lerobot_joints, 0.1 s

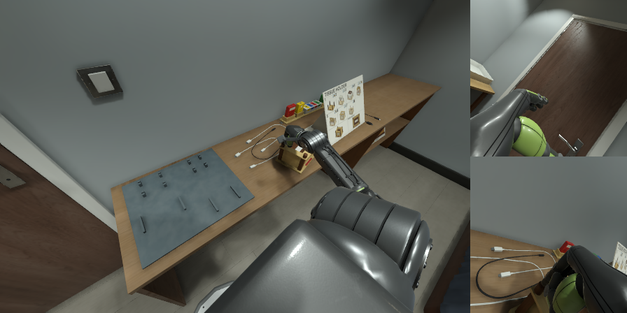R joints -23 44 37 106 26 -50 34, 386 -611 129, 34 -16 -93, 71 -61 36, 0, tips 21 44 81, 17 49 125, 6 43 74, -10 40 67, -23 38 60. L joints -48 11 74 143 107 -25 32, 252 440 387, 90 -44 0, -42 -85 -33, 96, tips 15 12 123, 21 -106 124, 4 -106 125, -13 -107 122, -28 -104 102. Torso joints 422. Base. Head -40 45. Camera 76 -48 634, 54 -45 -71, -64 -77 0
{"right_j1.pos": -23.4, "right_j2.pos": 43.6, "right_j3.pos": 37.1, "right_j4.pos": 105.6, "right_j5.pos": 26.4, "right_j6.pos": -50.2, "right_j7.pos": 33.6, "right_grip.pos": 0, "right_thumb_x.pos": 21.0, "right_thumb_y.pos": 44.3, "right_thumb_z.pos": 80.5, "right_index_x.pos": 16.9, "right_index_y.pos": 49.3, "right_index_z.pos": 125.0, "right_middle_x.pos": 5.8, "right_middle_y.pos": 43.1, "right_middle_z.pos": 74.5, "right_ring_x.pos": -10.4, "right_ring_y.pos": 40.1, "right_ring_z.pos": 66.5, "right_little_x.pos": -22.5, "right_little_y.pos": 38.2, "right_little_z.pos": 59.5, "left_j1.pos": -47.7, "left_j2.pos": 11.4, "left_j3.pos": 73.7, "left_j4.pos": 142.8, "left_j5.pos": 107.3, "left_j6.pos": -24.6, "left_j7.pos": 32.0, "left_grip.pos": 100, "left_thumb_x.pos": 15.0, "left_thumb_y.pos": 12.0, "left_thumb_z.pos": 123.1, "left_index_x.pos": 21.1, "left_index_y.pos": -105.6, "left_index_z.pos": 124.2, "left_middle_x.pos": 4.0, "left_middle_y.pos": -106.2, "left_middle_z.pos": 125.3, "left_ring_x.pos": -12.6, "left_ring_y.pos": -106.9, "left_ring_z.pos": 121.5, "left_little_x.pos": -28.2, "left_little_y.pos": -104.4, "left_little_z.pos": 102.2, "t1.pos": 421.8, "forward.pos": 0.0, "left.pos": 0.0, "turn_left.pos": 0.0, "pan.pos": -40.0, "tilt.pos": 45.4}

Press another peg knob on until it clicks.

{"right_j1.pos": -22.8, "right_j2.pos": 42.7, "right_j3.pos": 34.8, "right_j4.pos": 103.0, "right_j5.pos": 25.8, "right_j6.pos": -48.8, "right_j7.pos": 33.3, "right_grip.pos": 0, "right_thumb_x.pos": 21.3, "right_thumb_y.pos": 44.1, "right_thumb_z.pos": 80.3, "right_index_x.pos": 16.9, "right_index_y.pos": 48.4, "right_index_z.pos": 125.0, "right_middle_x.pos": 5.8, "right_middle_y.pos": 42.8, "right_middle_z.pos": 74.6, "right_ring_x.pos": -10.4, "right_ring_y.pos": 39.5, "right_ring_z.pos": 67.3, "right_little_x.pos": -22.4, "right_little_y.pos": 38.2, "right_little_z.pos": 59.4, "left_j1.pos": -48.2, "left_j2.pos": 11.8, "left_j3.pos": 73.4, "left_j4.pos": 143.2, "left_j5.pos": 106.4, "left_j6.pos": -23.7, "left_j7.pos": 32.9, "left_grip.pos": 100, "left_thumb_x.pos": 15.0, "left_thumb_y.pos": 11.9, "left_thumb_z.pos": 123.1, "left_index_x.pos": 21.1, "left_index_y.pos": -105.6, "left_index_z.pos": 124.2, "left_middle_x.pos": 4.0, "left_middle_y.pos": -106.2, "left_middle_z.pos": 125.3, "left_ring_x.pos": -12.6, "left_ring_y.pos": -106.9, "left_ring_z.pos": 121.5, "left_little_x.pos": -28.2, "left_little_y.pos": -104.4, "left_little_z.pos": 102.2, "t1.pos": 421.3, "forward.pos": 0.1, "left.pos": 0.0, "turn_left.pos": 0.0, "pan.pos": -40.0, "tilt.pos": 45.4}
